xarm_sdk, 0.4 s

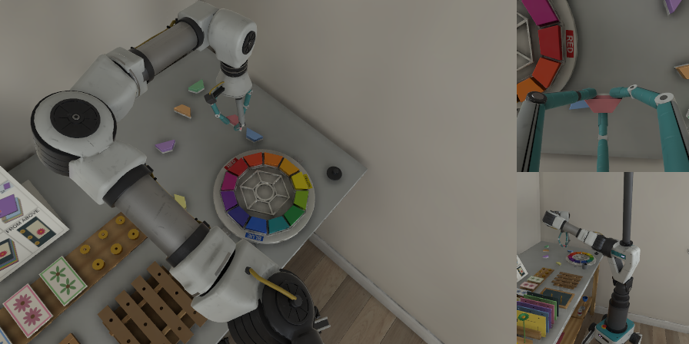R -2 -708 73, -1 0 -100, 6 -100 0, 28, tips 0 -17 198, 16 9 199, -22 13 201. Base. Camera 152 -188 818, -20 -42 -88, -95 30 7
arm.set_servo_cartesian([-1.9, -707.6, 73.2, -179.8, 0.5, 3.5])
arm.set_gripper_position(137)
arm.move_thumb(0.0, -17.4, 198.4)
arm.move_index(15.5, 9.4, 198.9)
arm.move_middle(-22.4, 13.2, 200.8)
base.move(0.0, 0.0, 0.0)

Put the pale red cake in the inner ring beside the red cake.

arm.set_servo_cartesian([-2.9, -636.1, 74.2, -179.4, 0.4, -36.6])
arm.set_gripper_position(67)
arm.move_thumb(0.0, -15.2, 197.8)
arm.move_index(10.4, 8.8, 198.0)
arm.move_middle(-14.8, 8.9, 198.7)
base.move(-0.1, 0.0, 0.0)
